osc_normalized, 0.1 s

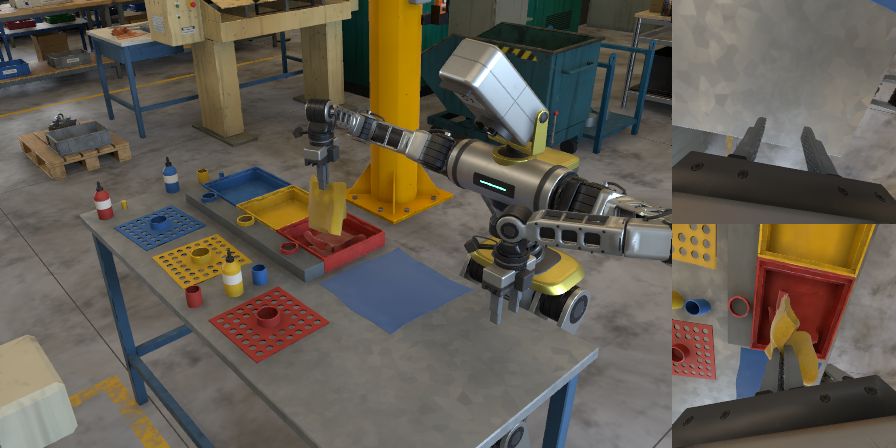R 290 -422 213, -1 0 -100, -92 -39 0, 4. L 314 199 133, 0 0 -100, -100 1 0, 50. Base. Camera 1218 782 904, -55 -69 -47, -77 64 -4

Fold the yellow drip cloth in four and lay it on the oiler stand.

[-0.046, -0.086, -0.003, 0.004, -0.005, -0.066, 0.90, 0.000, 0.000, 0.000, 0.000, 0.000, 0.000, 0.10, 0.000, 0.000, 0.000]
